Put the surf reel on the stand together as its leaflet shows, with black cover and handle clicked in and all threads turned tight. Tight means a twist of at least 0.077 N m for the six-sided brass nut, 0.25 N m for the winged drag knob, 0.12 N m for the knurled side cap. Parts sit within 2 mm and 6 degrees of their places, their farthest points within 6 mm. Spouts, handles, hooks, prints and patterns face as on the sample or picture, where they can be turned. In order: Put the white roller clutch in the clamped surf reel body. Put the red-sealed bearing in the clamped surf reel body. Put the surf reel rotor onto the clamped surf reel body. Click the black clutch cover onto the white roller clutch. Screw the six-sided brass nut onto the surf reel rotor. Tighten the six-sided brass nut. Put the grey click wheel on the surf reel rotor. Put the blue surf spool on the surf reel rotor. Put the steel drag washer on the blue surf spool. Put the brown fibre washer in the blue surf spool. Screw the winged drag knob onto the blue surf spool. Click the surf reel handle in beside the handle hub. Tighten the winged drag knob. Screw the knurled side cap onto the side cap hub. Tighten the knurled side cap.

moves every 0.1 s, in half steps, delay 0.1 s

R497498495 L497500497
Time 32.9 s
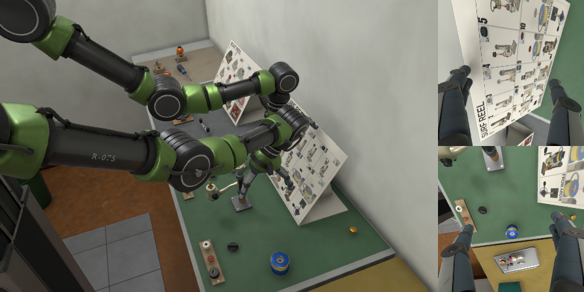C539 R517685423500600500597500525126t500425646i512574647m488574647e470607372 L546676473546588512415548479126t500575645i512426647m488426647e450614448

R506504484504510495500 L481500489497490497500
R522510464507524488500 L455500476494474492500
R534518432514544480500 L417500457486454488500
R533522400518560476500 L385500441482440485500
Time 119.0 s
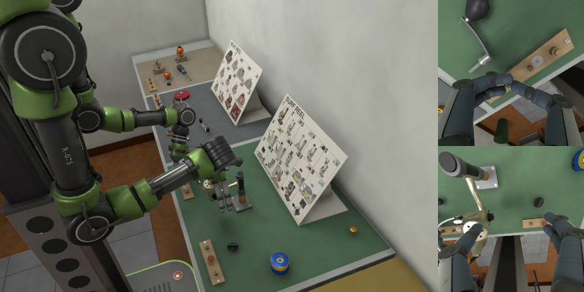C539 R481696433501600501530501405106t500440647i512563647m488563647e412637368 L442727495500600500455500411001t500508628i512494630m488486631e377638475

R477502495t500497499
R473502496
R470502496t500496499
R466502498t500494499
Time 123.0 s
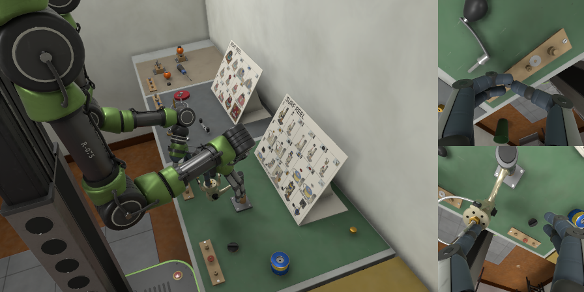C539 R483696438498600500583502445106t500440646i512563647m488563647e428638379 L442727494500600500455500411001t500508628i512494630m488486631e377638475

R502502524t500493499
R502502524t500491498
Rt500489498
R503504523t500488498
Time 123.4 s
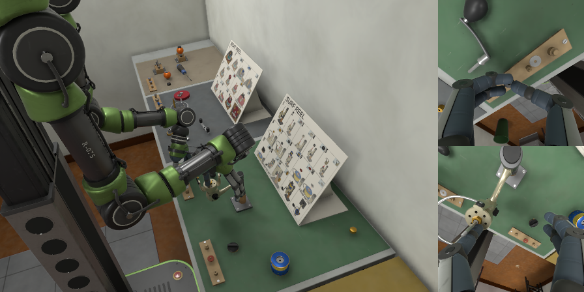C539 R483696439497600500584502446104t500442647i512563647m488563647e428638379 L442727494500600500455500411001t500508628i512494630m488486631e377638475

Rt500486497
Rt500485496
Rt500484496
Rt500483495
Rt500482495
R502504510499512496500
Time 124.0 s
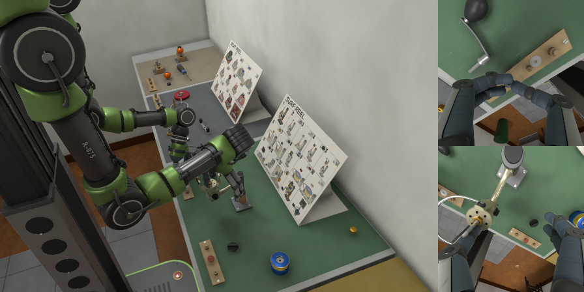C539 R484696441498600501583502445117t500429644i512563647m488563647e429638380 L442727494500600500456500410001t500508628i512494630m488486631e377638475

R494500497499516499500t500503501
R488498489500522497500t500510503
R487498487501524499500t500511503
R490500490500520500500
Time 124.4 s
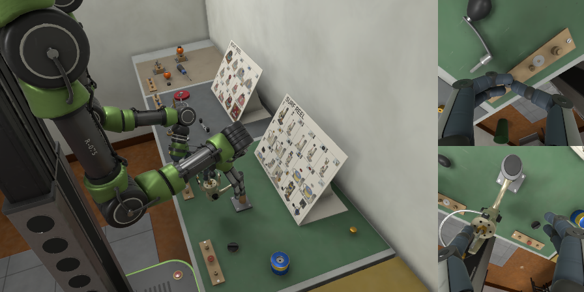C539 R483696441500600500578500437115t500431644i512563647m488563647e426638378 L442727495500600500455500410001t500508628i512494630m488486631e377638475

R494502494500512500500
Rt500503501
Rt500504501
hold
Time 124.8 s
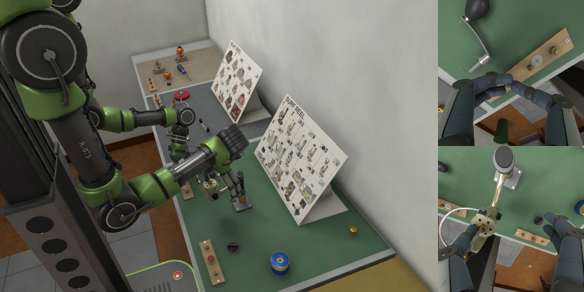C539 R482696441500600500573500431112t500434645i512563647m488563647e424638376 L442727495500600500455500410001t500508628i512494630m488485631e377638475

hold
R503498497t500505501
R506496500
R500494506t500506502
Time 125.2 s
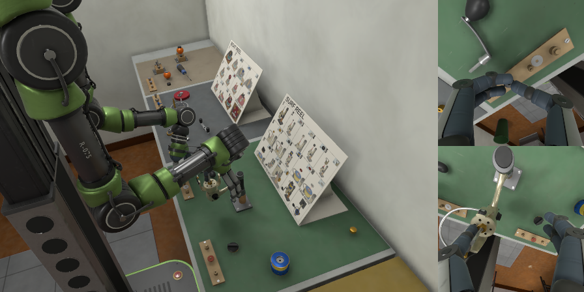C539 R482696440500600500573500431112t500434645i512563647m488563647e425638377 L442727495500600500455500410001t500508628i512494630m488486631e377638475

R493492510
R489486509
R490478504t500504501
R493464502t500499500
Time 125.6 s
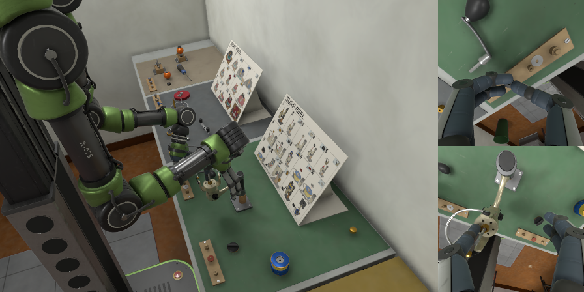C539 R482694442500600500573500431107t500439647i512563647m488563647e425638377 L442727495500600500455500411001t500508628i512494630m488486631e377638475

R494452500t500497499
R497446500
R499448499
R499464499
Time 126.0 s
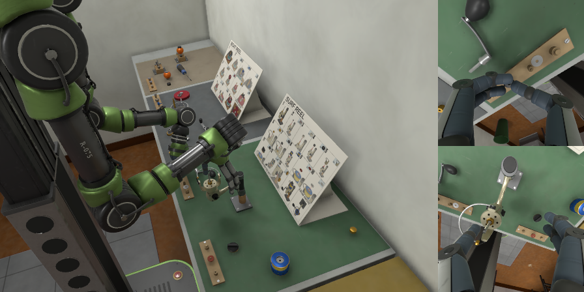C539 R481687442500600500573500431109t500437646i512563647m488563647e425638377 L442727495500600500455500411001t500508628i512494630m488486631e377638475

hold
hold
hold
hold
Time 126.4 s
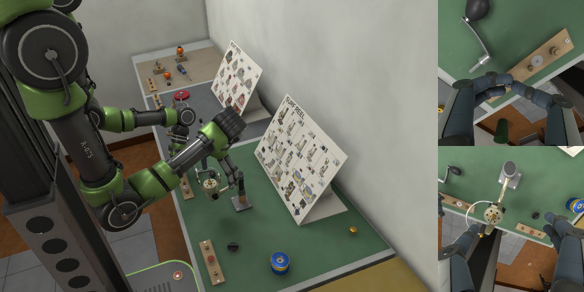C539 R481683442500600500573500431110t500436646i512563647m488563647e425638377 L442727495500600500455500410001t500508628i512494630m488486631e377638475

R519494474500508500500t500508500i500492500m500492500 L511472480500492500500
R543486444500516500500t500511500i500488500m500489500 L526442458500482500500
R570478410501526499500t500511500i500489500m500489500 L541408434500472500500
R586472388504532496500t500511500i500489500m500489500 L551390418500468500500
R594470377505538491500t500511500i500488500m500489500 L556378410499466499500t500497498m500507495
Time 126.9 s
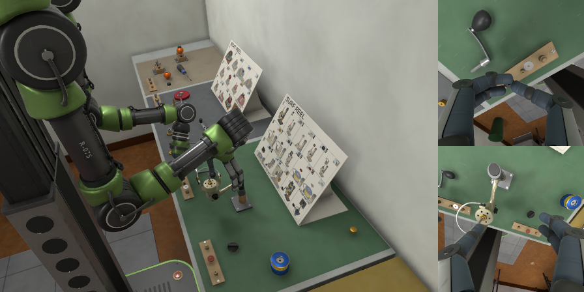C539 R489681433500600501566501425088t500447646i512552647m488552647e425638377 L446717488500600501465500406001t500508628i512494630m488486631e373637475

R595470372505542489500t500501500i500499500m500499500 L559374407499464499500t500496498i500499501
R598482372503542489500t500504500i500496500m500496500 L562378404499462499500
R597498374501538493500t500500499i500500499m500500499 L565388398499462499500
R593536384497528500500t500505500i500496500m500496500 L571414388499462499500m500507496
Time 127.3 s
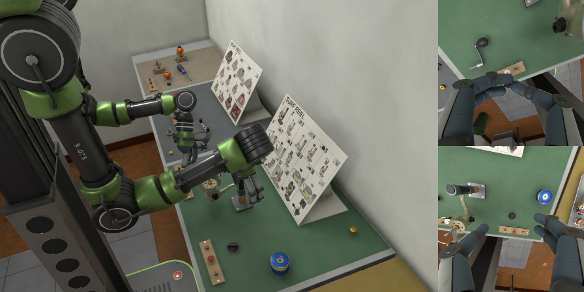C539 R506676412506600504547501412075t500454646i512545647m488546647e428638376 L457696472500600501485501401001t500508629i512494630m488486630e373637479

R583572394493520510500t500502500 L576442384497464500500
R568610415493520513500t500503500 L570470393497468500500
R551632435496522510500t500506500i500495500m500495500 L556486413497474500500
R530646460497526503500t500501500i500499500m500499500 L533498446499484499500
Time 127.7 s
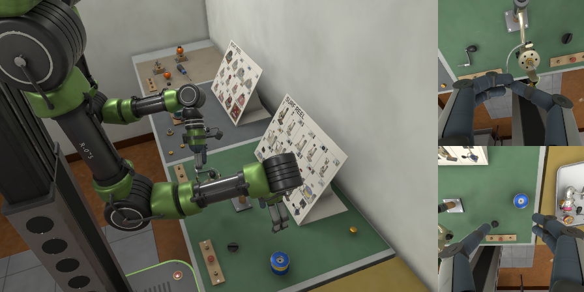C539 R520689395501600501534501406069t500457646i512542647m488543647e438637376 L469686454500600501505501400001t500508629i512494630m488486630e383638481

R512646479497528500500t500505500i500496500m500496500
R500628492499528499500t500498500i500501500m500499500 Lt500497498i500498501m500506497
R496600499499524499500m500500499
R497562500m500501500
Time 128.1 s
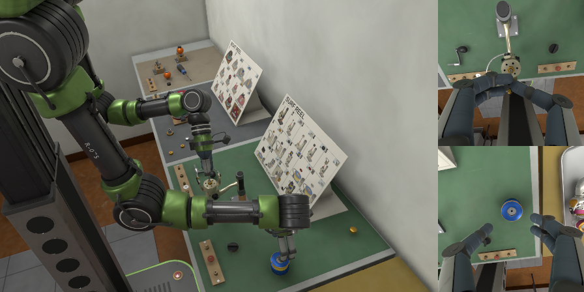C539 R523712391499600501519501402063t500460646i512540647m488540647e441637375 L472686449500600500511500401001t500508629i512494630m488486630e384638481

hold
hold
hold
L497500500
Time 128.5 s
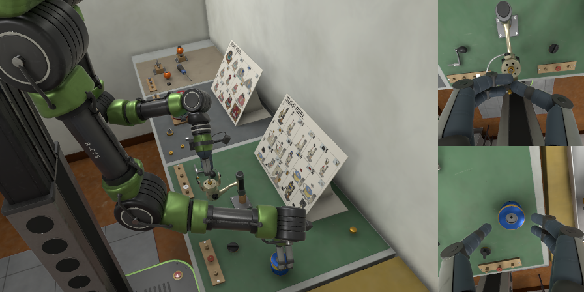C539 R523717391499600500514500401066t500458646i512541647m488541647e441637375 L472686449500600500510500401001t500508629i512494630m488485630e384638481

hold
R497506500 L499504499500498500500
R499514501 L500510497
R501526501 L501516496
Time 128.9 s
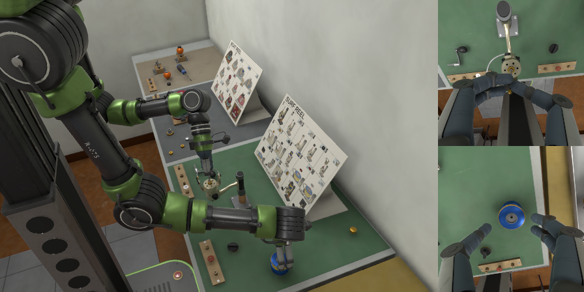C539 R523718391500600500514500401066t500458646i512541647m488541647e441637375 L472686449500600500511500401001t500508629i512494630m488485630e384638481

R501534501 L501518496
R499534501 L499516499
R497526500500500497500
R497514500
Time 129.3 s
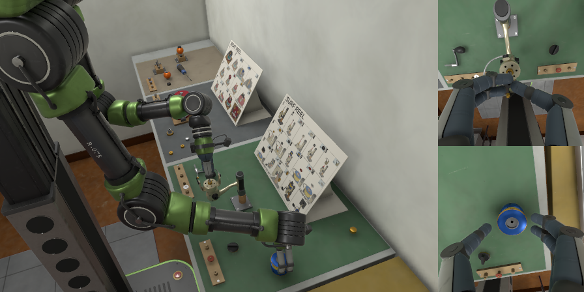C539 R523723391500600500515500401066t500458646i512541647m488541647e444636375 L473689448500600500511500401001t500508629i512494630m488486630e385638481

R497506500 L497502500
R497502500
hold
L497500500
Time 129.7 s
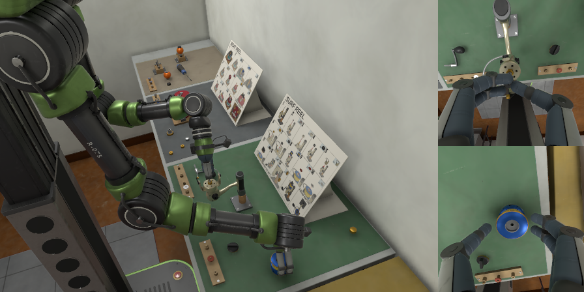C539 R523725391501600500514500401066t500458646i512541647m488541647e444636375 L473689448500600500511500401001t500508629i512494630m488486630e384638481

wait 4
L499500499
hold
hold
Rt500505500i500495500m500495500 L497514500
R497502500 L497530500
Rt500505500i500495500m500495500 L497540500
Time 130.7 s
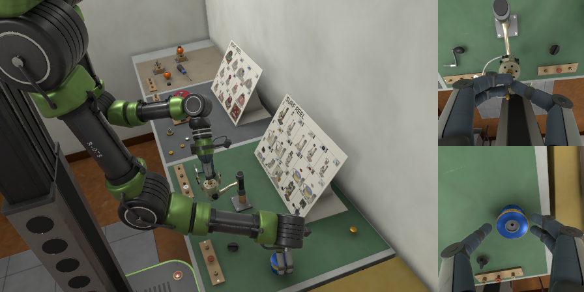C539 R523725391501600500514500401062t500460646i512539647m488539647e444636375 L473690448500600500511500401001t500508629i512494630m488486630e385638481

Rt500505500i500495500m500495500 L497540500
Rt500505500i500495500m500495500 L497526500
Rt500505500i500495500m500495500
Rt500502500i500495500m500495500 Lm500505498
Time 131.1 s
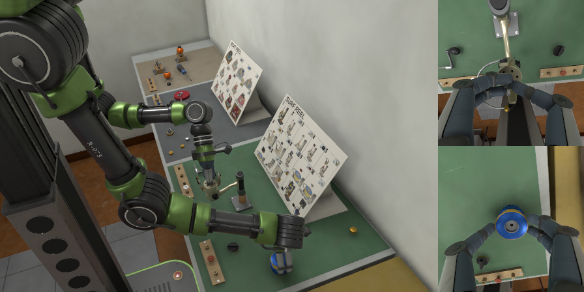C539 R523725391501600500514500401051t500466646i512534647m488534647e444636375 L473696448500600500511500401001t500508629i512494630m488486630e384638481

Rt500502500i500498500m500498500
Rt500506499i500496499m500497499
Rt500510498i500494499m500495499 L497502500
Rm500494499 Lt500496497i500499501
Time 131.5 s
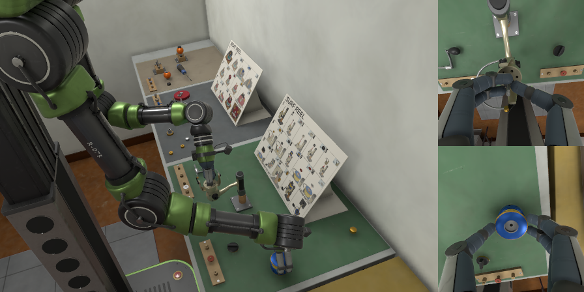C539 R523725391501600500514500401050t500466646i512533647m488533647e444636375 L473696448500600500511500401001t500508629i512494630m488486631e385638481

Rt500510498i500493499m500493499 Lt500495497m500506497
hold
hold
R497490500 Lt500498498m500503498
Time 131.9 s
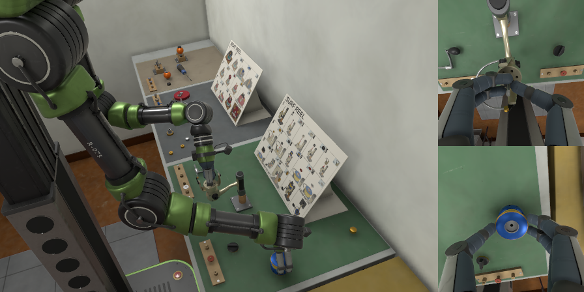C539 R523725391501600500514500401049t500467645i512533647m488533647e444636375 L473696448500600500511500401001t500508628i512494630m488485631e385638481

R497480500 L497500500t500501500i500500499m500501500
R497466500 Lt500502500i500498500m500498500
R499460501 Lt500503500i500497500m500497500
R497464500 Lt500504500i500495501m500495500
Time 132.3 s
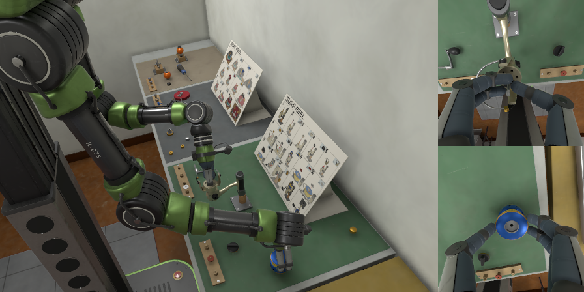C539 R523721391501600500514500401049t500467645i512533647m488533647e442637375 L473696448500600500511500401004t500510628i512493630m488485631e385638481

R497476500 L497498500t500509500i500488500m500490500
R497488500 L497486500t500510501i500484500m500487500
L497472503t500508501i500489500m500486500
L497454503t500505501i500495500m500487501
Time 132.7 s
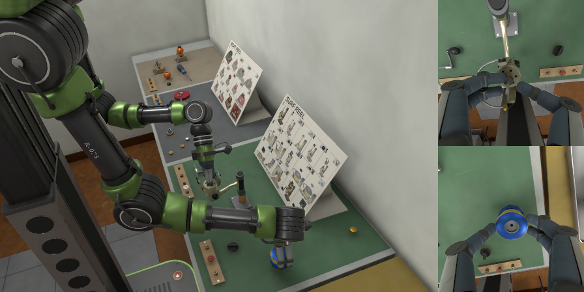C539 R523718391501600500514500401049t500467645i512533647m488533647e441637375 L473694448500600500511500401025t500520629i512479630m488476630e385638481

L497442503m500493501
L497438500i500501500m500503500
L497446500m500509500
L499464499m500509500
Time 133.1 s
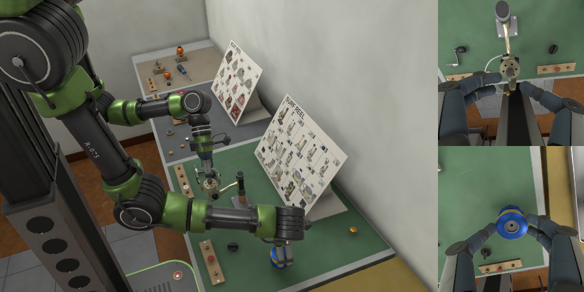C539 R523718391501600500514500401049t500467645i512533647m488533647e441637375 L473684448500600500511500401029t500522629i512479630m488473630e385638481

hold
hold
L497500500
hold
hold
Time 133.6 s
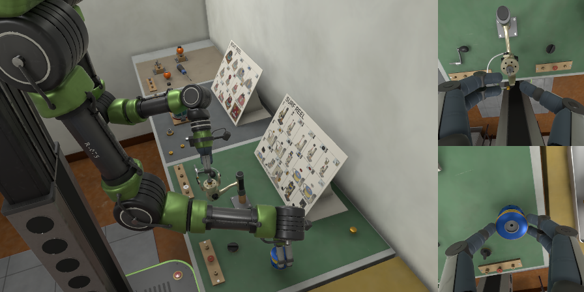C539 R523718391501600500514500401049t500467645i512533647m488533647e441637375 L473682448500600500511500401026t500522629i512479630m488479630e385638481

R497462500 L472500526500520500500t500499500
R497424500 L447504555500542500500t500497499i500502500m500502500
R494380506500502500500 L421520585500564500500t500499500i500500501m500501500
R485358513 L409542598499576499500t500497499i500502500m500502500
R469352532 L410574597501578493500t500499500i500501500m500501500
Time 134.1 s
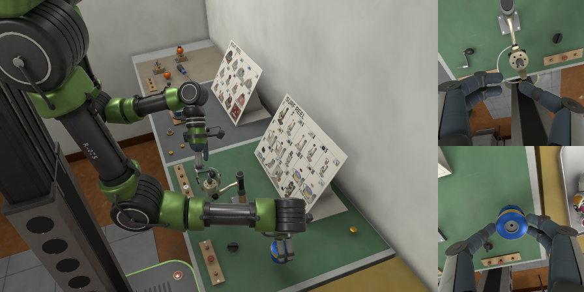C539 R523705391501600500514500401049t500467645i512533647m488533647e437638375 L465684458501600500487500401023t500520629i512480631m488480630e378638481

R456356549 L417602586504578487500t500497499i500502499m500502499
R438368568499502501500 L425624575507578484500t500501501i500501500m500501500
R428378581 L431634569510582487500t500501501
R417396592 L439638561510588496500m500500501
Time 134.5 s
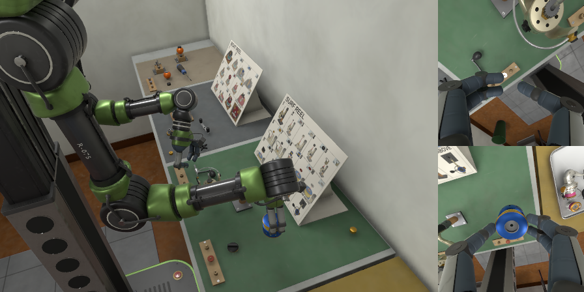C539 R515681400501600500513499401049t500467645i512533647m488533647e430638376 L451700472508600500445504417020t500519629i512482630m488481630e369636479

R410416602501502501500 L450634552507592504500
R402450611 L468618533503586514500
R396484619 L483594517500572520500
R392514621 L494558506499546516500
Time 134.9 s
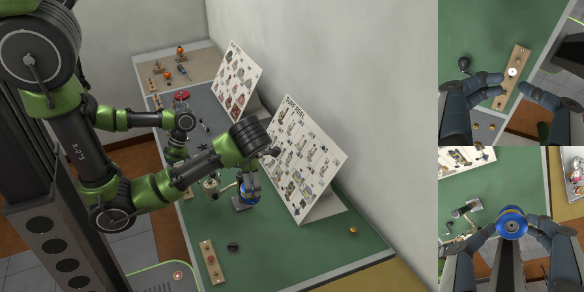C539 R503668415501600499512499401049t500467645i512533647m488533647e424638376 L444720480507600500414506449021t500519630i512482630m488481631e373637479

R391528622501502501500
R392532618 L497508500
R397532612
R414528595
